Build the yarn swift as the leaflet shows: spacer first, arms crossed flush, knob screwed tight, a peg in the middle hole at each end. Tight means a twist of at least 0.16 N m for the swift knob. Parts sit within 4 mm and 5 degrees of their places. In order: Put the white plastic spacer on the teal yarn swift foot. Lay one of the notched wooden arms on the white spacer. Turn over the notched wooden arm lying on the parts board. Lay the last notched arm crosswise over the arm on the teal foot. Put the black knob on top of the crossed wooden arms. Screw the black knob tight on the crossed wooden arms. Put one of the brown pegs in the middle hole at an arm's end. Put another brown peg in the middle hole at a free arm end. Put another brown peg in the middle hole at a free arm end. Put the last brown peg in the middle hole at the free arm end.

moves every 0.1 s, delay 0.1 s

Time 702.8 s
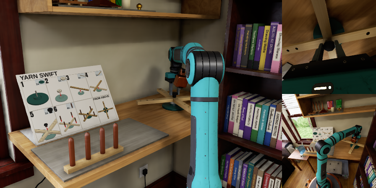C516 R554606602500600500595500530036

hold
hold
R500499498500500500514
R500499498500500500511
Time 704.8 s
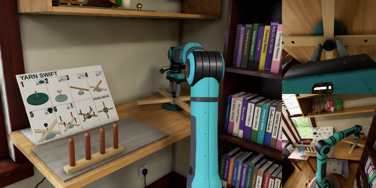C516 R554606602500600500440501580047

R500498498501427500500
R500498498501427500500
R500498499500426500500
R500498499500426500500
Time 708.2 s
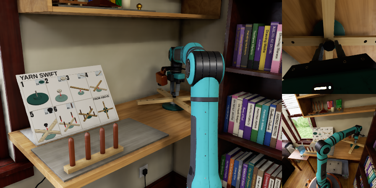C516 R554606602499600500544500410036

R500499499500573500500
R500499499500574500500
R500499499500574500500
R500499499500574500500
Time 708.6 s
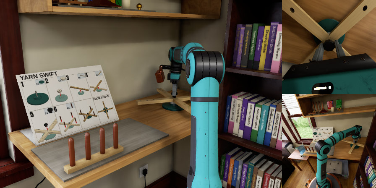C516 R554606602499600500466500406036

R500499499500573500500
R500499499500573500500
R500499499500573500500
R500499499500574500500
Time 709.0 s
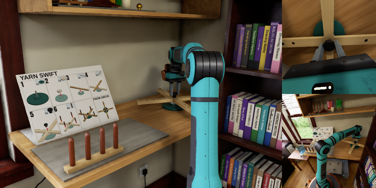C516 R554606602500600500409500459036

R500499499500574500500
R500499499500574500500
R500499499500574500500
R500499499500574500500
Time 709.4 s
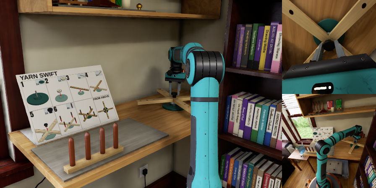C516 R554606602500600500408500538036

R500499499500573500500
R500499499500573500500
R500499499500573500500
R500499499500574500500
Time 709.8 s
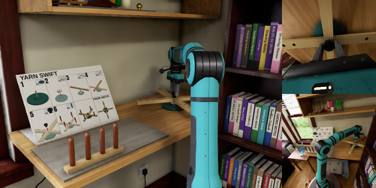C516 R554606602500600500464500593036

R500499499500574500500
R500499499500574500500
R500499499500573500500
R500499499500569500500
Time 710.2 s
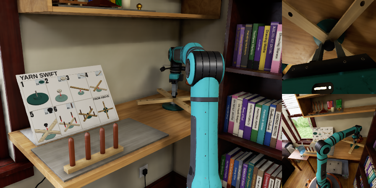C516 R554606602500600500543500590036

R500499499500563500500
R500499498500552500500
R500499498500541500500
R500499498500526500500
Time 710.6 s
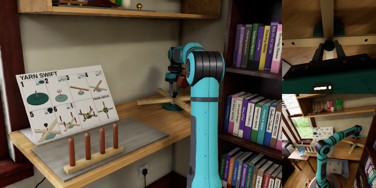C516 R554606602500600500590500544036

hold
hold
hold
hold
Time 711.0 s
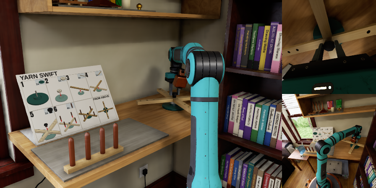C516 R554606602500600500596500528036

R500499498500500500514
R500499498500500500511
hold
R500498499
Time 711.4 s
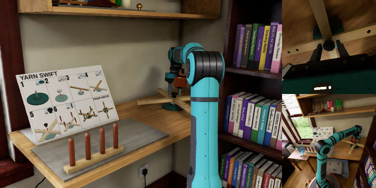C516 R554607602500600500596500528047

R500498499500499500500
R500498499500490500500
R500498499500477500500
R500498499500461500500
R500499499500447500500
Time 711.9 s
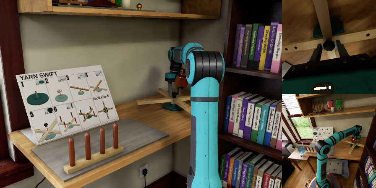C516 R554606602500600500591500541047

R500499499500437500500
R500499499500431500500
R500498498500428500500
R500498498501427500500
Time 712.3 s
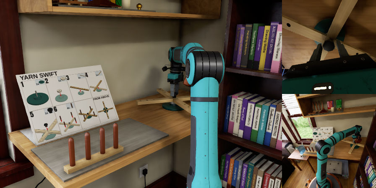C516 R554607602500600499546501589047

R500498498501427500500
R500499499501427500500
R500499499501426500500
R500499499500426500500
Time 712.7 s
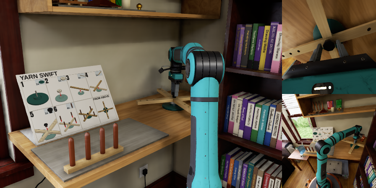C516 R554607602500600500468500595047

R500498498500426500500
R500498498500427500500
R500498499501427500500
R500498499501427500500
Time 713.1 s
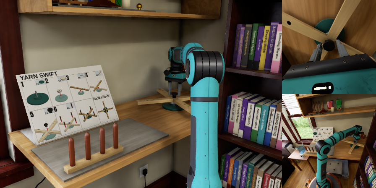C516 R554607602500600500409500542047

R500498499501426500500
R500499498500426500500
R500499498500426500500
R500499498500427500500
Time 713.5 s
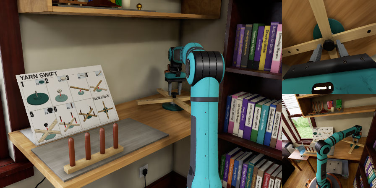C516 R554607602500600500407500463047

R500498499500427501500
R500498499500427501500
R500498499500426500500
R500499499500430500500
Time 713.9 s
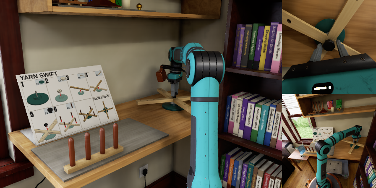C516 R554607602499600500463500407047

R500498498500443500500
R500498498500460500500
R500498499500477500500
hold
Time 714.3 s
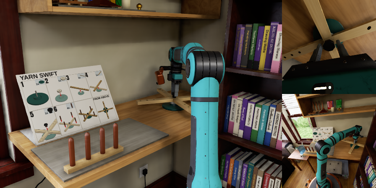C516 R554606602499600500522500403047

R500499499
hold
hold
R500498498500500500460
R500498499500500500460
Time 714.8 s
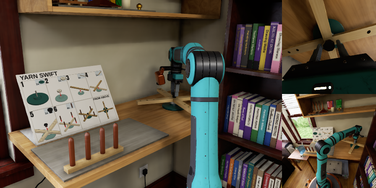C516 R554607602500600500528500404047

R500498499500500500460
R500498499500500500490
R500498499500501500490
R500498499500510500490
R500498499500522500500
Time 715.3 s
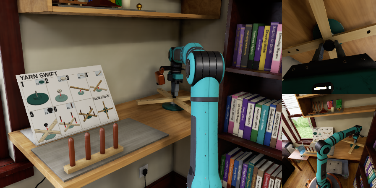C516 R554607602500600500528500404036

R500499499500538500500
R500499499500551500500
R500499499500562500500
R500499499500569500500
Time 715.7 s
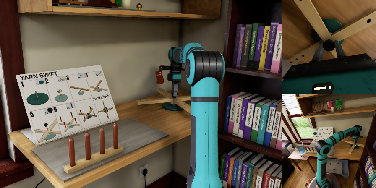C516 R554607602500600500495500400036

R500499499500572500500
R500499499500573500500
R500499499500573500500
R500499499500573500500
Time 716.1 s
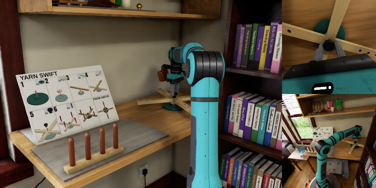C516 R554607602500600500427500431036

R500499499500574500500
R500499499500574500500
R500499499500574500500
R500499499500573500500
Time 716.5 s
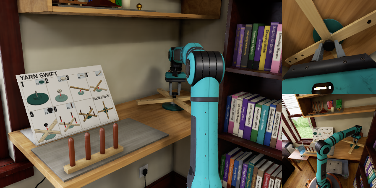C516 R554607602500600500400500505036

R500499499500573500500
R500499499500573500500
R500499499500574500500
R500499499500574500500
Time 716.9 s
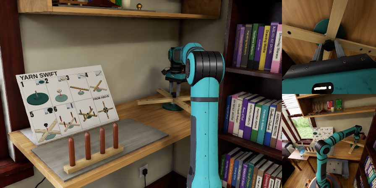C516 R554607602500600500434500576036

R500499499500574500500
R500499499500574500500
R500499499500574500500
R500499499500573500500
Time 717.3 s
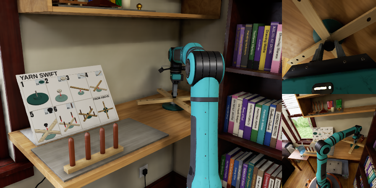C516 R554607602500600500510500600036

R500499499500573500500
R500499499500570500500
R500499498500558500500
R500499498500543500500
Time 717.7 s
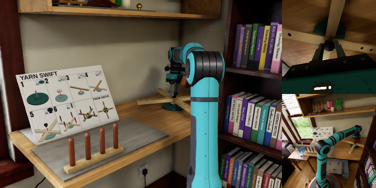C516 R554607602500600500578500562036

R500499498500525500500
hold
hold
hold
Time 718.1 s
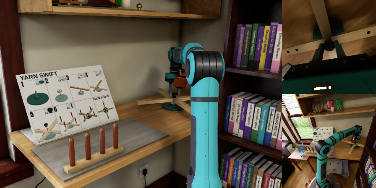C516 R554607602500600500596500529036

hold
R500499498500500500514
R500499498500500500511
hold
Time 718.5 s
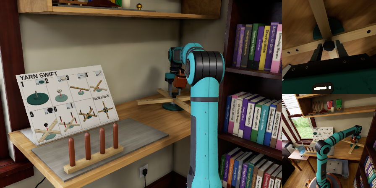C516 R554607602500600500596500528050

R500498499
R500498499500498500500
R500498499500487500500
R500498499500474500500
R500498499500458500500
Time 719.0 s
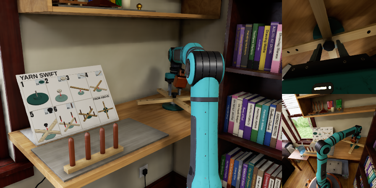C516 R554607602500600500595500531047

R500498499500445500500
R500499499500436500500
R500499499500430500500
R500499499500428500500
